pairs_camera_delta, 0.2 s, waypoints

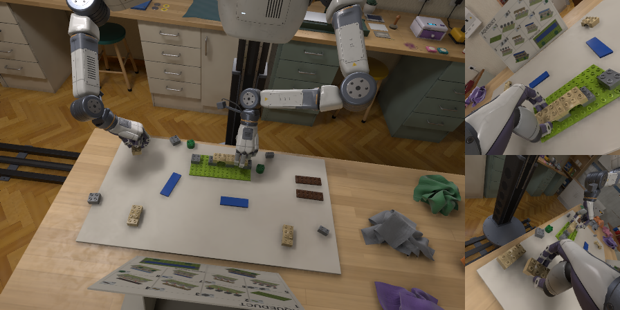R -349 -40 1008, -9 63 77, 97 -13 22, 26, tips 15 26 124, 24 67 125, 6 67 125, -10 41 57, -22 41 52. L 25 14 1016, -10 63 77, 7 -77 63, 26, tips 16 -25 124, 24 -66 125, 7 -66 124, -10 -43 56, -20 -38 54. Base. Camera 851, 9 -62 -78

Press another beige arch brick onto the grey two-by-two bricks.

R: position x=+15 y=+1 z=-2 rotation rx=-0.6 ry=+4.1 rz=+5.0 grip=-14 thumb thumb_x=+3 thumb_y=+28 thumb_z=-11 index index_x=-2 index_y=-16 index_z=-5 middle middle_x=-1 middle_y=-14 middle_z=-5 ring ring_x=-1 ring_y=+1 ring_z=-1 little little_x=+0 little_y=+0 little_z=+0 | L: position x=+0 y=-1 z=-2 rotation rx=+0.1 ry=+0.0 rz=+0.1 grip=+2 thumb thumb_x=+0 thumb_y=+2 thumb_z=+0 index index_x=+0 index_y=-2 index_z=+0 middle middle_x=+0 middle_y=-2 middle_z=+0 ring ring_x=+0 ring_y=+1 ring_z=+0 little little_x=+1 little_y=+0 little_z=+0 | base forward=+0 left=+0 turn_left=+0.0
